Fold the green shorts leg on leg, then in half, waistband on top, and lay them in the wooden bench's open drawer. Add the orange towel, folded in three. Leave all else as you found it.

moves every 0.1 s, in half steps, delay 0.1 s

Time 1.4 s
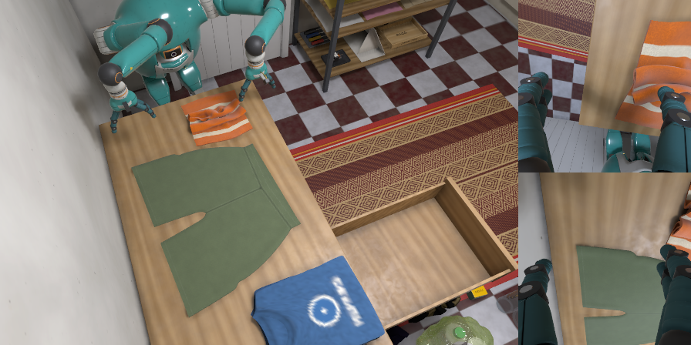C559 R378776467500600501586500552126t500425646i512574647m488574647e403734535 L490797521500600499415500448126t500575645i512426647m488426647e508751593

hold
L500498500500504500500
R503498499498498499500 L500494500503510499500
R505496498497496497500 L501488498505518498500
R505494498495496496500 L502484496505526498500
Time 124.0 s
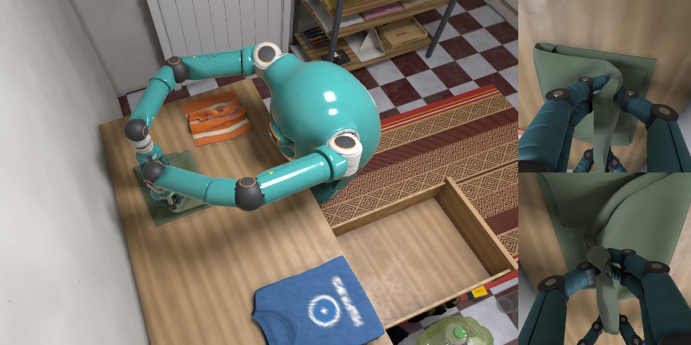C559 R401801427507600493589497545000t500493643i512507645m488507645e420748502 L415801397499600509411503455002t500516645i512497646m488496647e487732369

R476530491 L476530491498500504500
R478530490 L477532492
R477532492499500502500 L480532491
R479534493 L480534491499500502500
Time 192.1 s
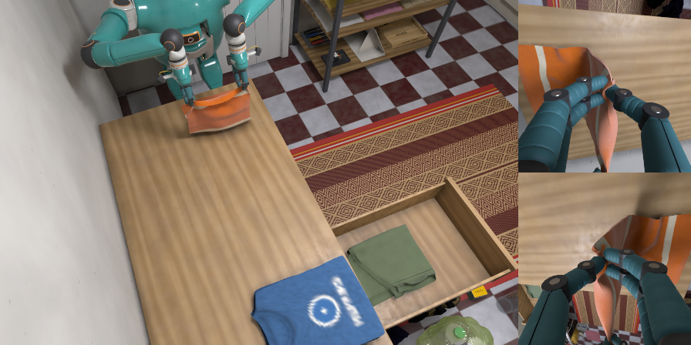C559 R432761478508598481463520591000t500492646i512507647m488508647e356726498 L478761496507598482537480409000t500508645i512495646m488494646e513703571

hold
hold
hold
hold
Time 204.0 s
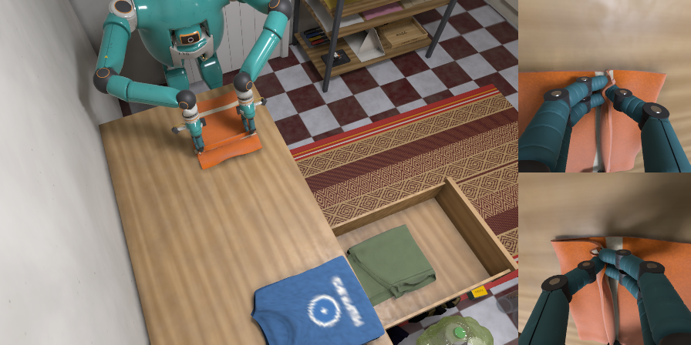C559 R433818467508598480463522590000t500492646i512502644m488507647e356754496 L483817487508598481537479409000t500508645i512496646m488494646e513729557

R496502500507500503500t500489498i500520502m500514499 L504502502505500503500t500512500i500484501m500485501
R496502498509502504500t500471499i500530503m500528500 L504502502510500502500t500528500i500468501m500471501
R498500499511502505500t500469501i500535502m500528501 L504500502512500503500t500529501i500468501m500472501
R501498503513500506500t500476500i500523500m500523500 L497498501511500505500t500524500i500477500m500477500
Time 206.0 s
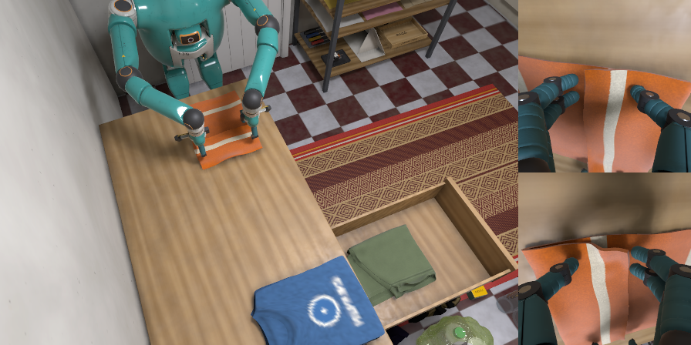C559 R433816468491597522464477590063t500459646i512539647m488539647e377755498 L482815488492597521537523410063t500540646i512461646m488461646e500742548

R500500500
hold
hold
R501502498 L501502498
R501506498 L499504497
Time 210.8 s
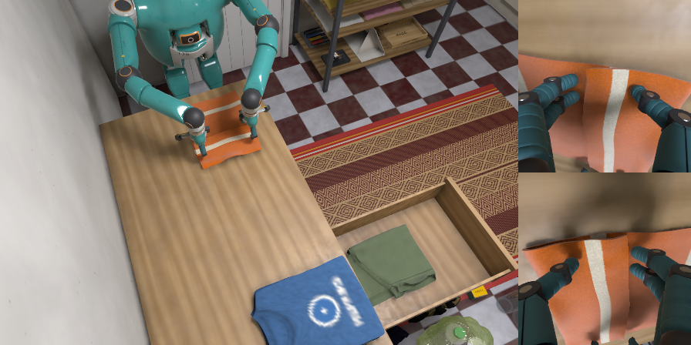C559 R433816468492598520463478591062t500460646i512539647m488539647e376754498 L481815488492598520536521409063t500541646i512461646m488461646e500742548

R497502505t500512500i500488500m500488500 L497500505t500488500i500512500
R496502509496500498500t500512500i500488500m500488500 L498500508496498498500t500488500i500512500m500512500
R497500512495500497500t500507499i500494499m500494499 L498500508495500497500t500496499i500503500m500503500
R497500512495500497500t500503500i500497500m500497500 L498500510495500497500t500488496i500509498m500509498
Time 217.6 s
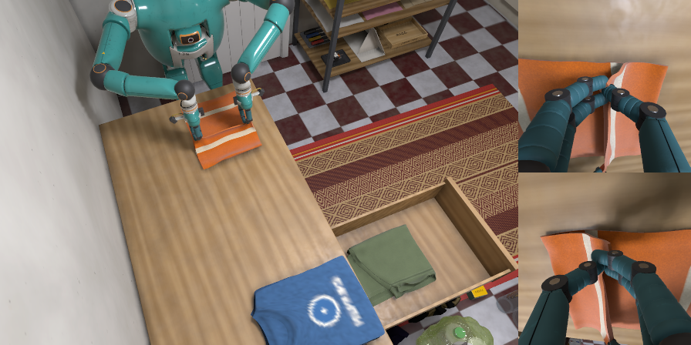C559 R431809474505599487463514592000t500495644i512493642m488507648e355748495 L480808493505599487537486408000t500505645i512496646m488499646e514724560

R498484508491500496500 L498486508489500495500
R497494512491500496500 L497496512491500496500
R496506514492500498500 L495506515493500497500e504486511
R493514515494500499500 L495512515495500497500e500490504
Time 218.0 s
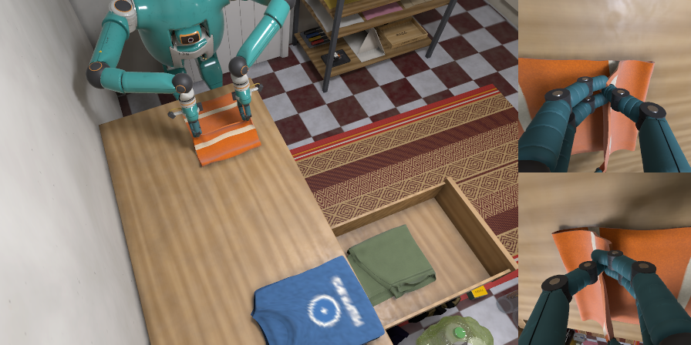C559 R431805476508598481464521591000t500495644i512493642m488507648e352747496 L479805494508598481537479409000t500505645i512496646m488499646e515721562

R494514513495500497500 L494512513496500498500
R492516512496500498500 L494514513496500498500
R495514511496500498500 L497516512496500498500
R495516511 L497516512496500498500
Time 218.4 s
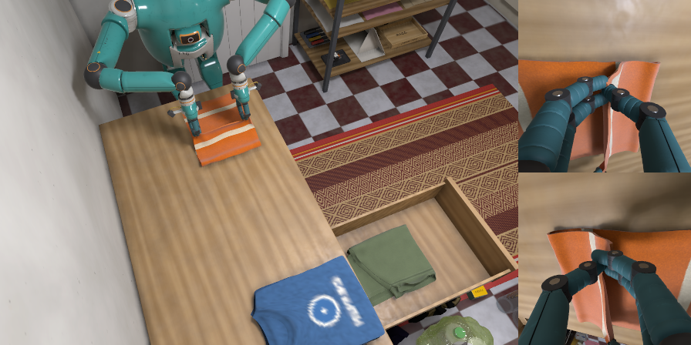C559 R430809479509597477464525590000t500495644i512493642m488507648e350748496 L478808497510597477536475410000t500505645i512496646m488499646e516720563

R495518511498500499500 L495516511
R495516511 L495516511498500499500
R496516509 L495516511
R497516507 L498516510
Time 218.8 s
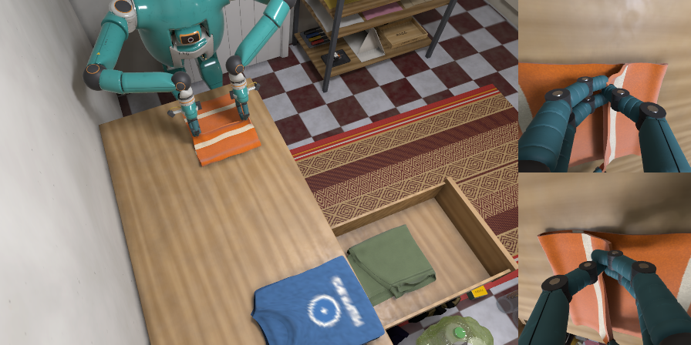C559 R429812481510596475464527589000t500495644i512493642m488507648e348750496 L477811500511596475536473411000t500505645i512496646m488499646e516720563

R497518507 L498518508
R497518507 L498520508
R497518507 L497518507
R497514505 L497514505
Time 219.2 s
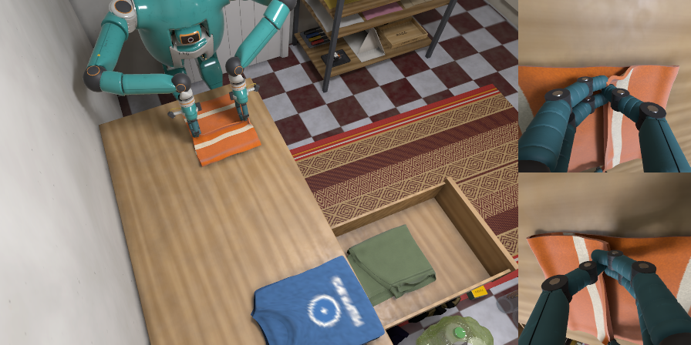C559 R428816483510596475464527589000t500495644i512493642m488507648e348752496 L476815501510596475536473411000t500505645i512496646m488499646e516722562

R498510504 L500510504
R499506502
hold
hold
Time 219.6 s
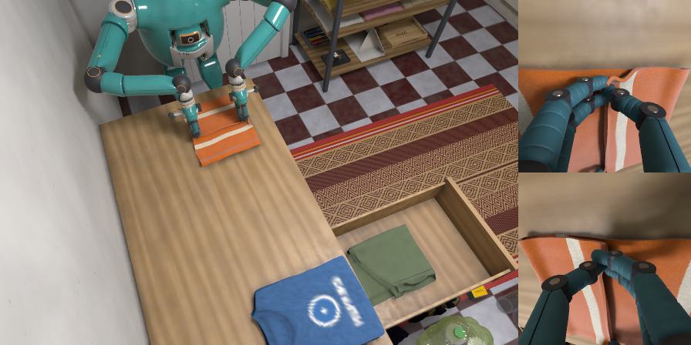C559 R428818484510596475464527590000t500495644i512493642m488507648e348753496 L476818502511596475536473411000t500505645i512496646m488499646e516723562

R499500502 L500500500502500501500
R497500501
R497502503504500502500 L501502498502500501500
R496502505 L501502498504500502500
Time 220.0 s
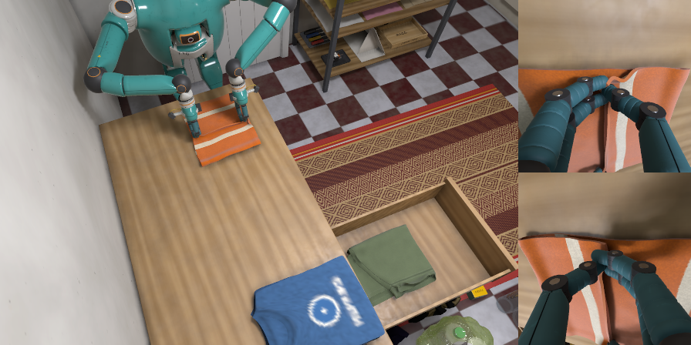C559 R428818484510596475464527589000t500495644i512493642m488507648e347753496 L476818502510596475536473411000t500505645i512496646m488499646e516723562

R496502505504500502500 L500502500504500502500
hold
L502500501502500501500
hold
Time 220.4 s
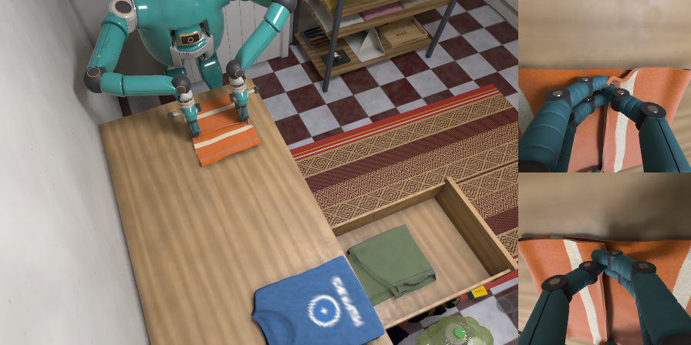C559 R427819485509597478464524590000t500495644i512493642m488507648e347753496 L476818502509597477536475410000t500505645i512496646m488499646e516724561

hold
L500500500
R497500501t500523486i500490494 Li500518490m500518490
R497500501504500502500t500512492i500501499m500486492 L499500502504500502500t500486490i500508494m500508494
R499498502507500503500t500491499i500518503m500507497 L499498502507500503500t500508498i500489499m500487499
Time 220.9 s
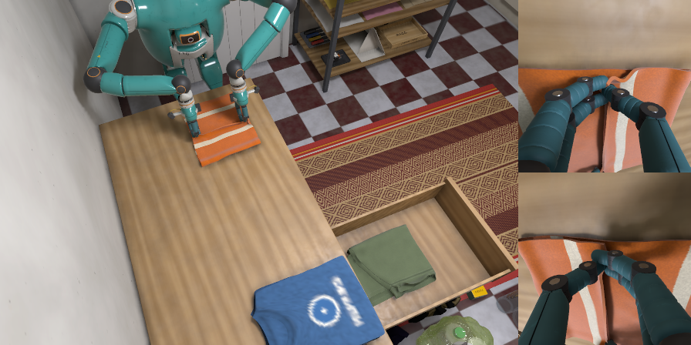C559 R427819485509597478464524590000t500495644i512493642m488507648e347753496 L476818502509597478536476410000t500505645i512496646m488499646e516724561

R498496504511500505500t500482501i500532504m500521499 L501498503512498503500t500522500i500476500m500478500
R498496504513500506500t500474502m500522499 L498496504514498504500t500527501i500476501m500476501
R500496504515500507500t500478502i500524503m500519500 L497494503513500506500i500480501m500478501
R498494504515500507500t500489501i500513501m500508500 L498494504513500506500t500509501i500491501m500488501
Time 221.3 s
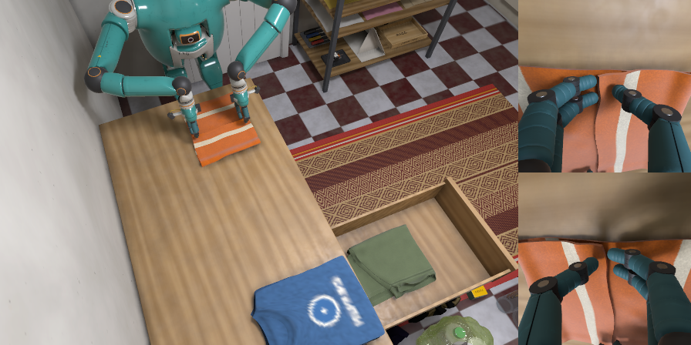C559 R426818486505599486463515592023t500479645i512517646m488522647e349753496 L476817503506599486538484409026t500523645i512478646m488481646e516725561

R498494504512500503500 L498494504511500505500m500495501
R500494504510500502500 L496494505509502504500
R500494504507500503500 L496494505507500503500t500499500i500501500
R501492503 L498494504505500503500i500501500e496496498
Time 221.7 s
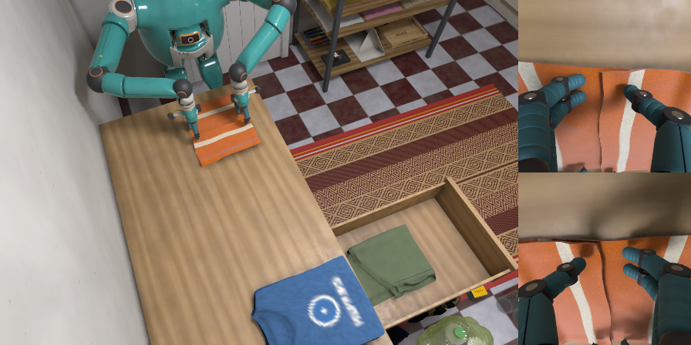C559 R426817487502600495463505593045t500468646i512529647m488530647e350753496 L475816504503600494537494407046t500532646i512469647m488469647e516726561

R499492502504500502500 L498494504504500502500e495494497
R497492503 L498492504504500502500
R498494504504500502500 L498494504504500502500
R499494502504500502500 L501494503504500502500
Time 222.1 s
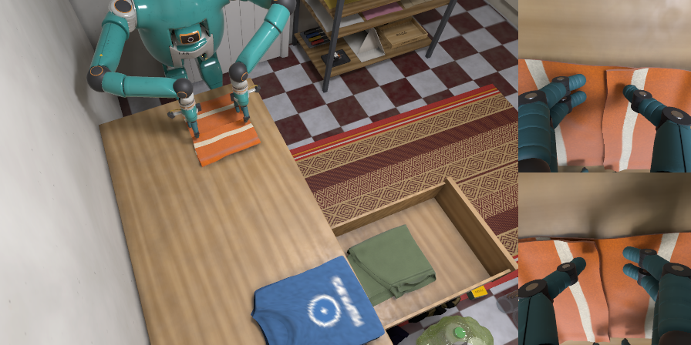C559 R426815488501600498463502593045t500468646i512530647m488530647e351752496 L475814505501600498538498407045t500531646i512470647m488470647e516725561

R500494500504500502500 L499494502504500502500
R500496500
L500498500
R500498500
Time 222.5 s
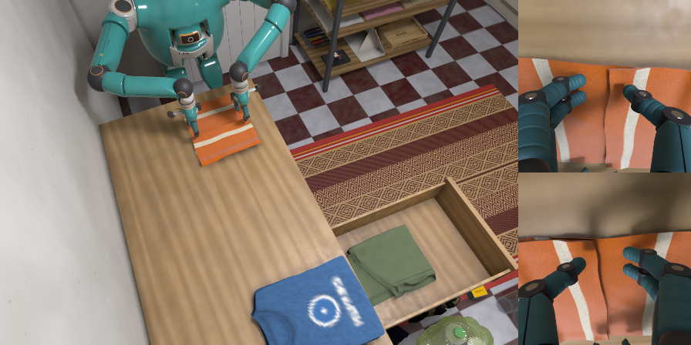C559 R425814488499600500463499593045t500468646i512530647m488530647e352751496 L474813506500600500538500407044t500531646i512470647m488470647e516725561

L500500500
hold
R499500502 L499500502
R497494507 L496494509
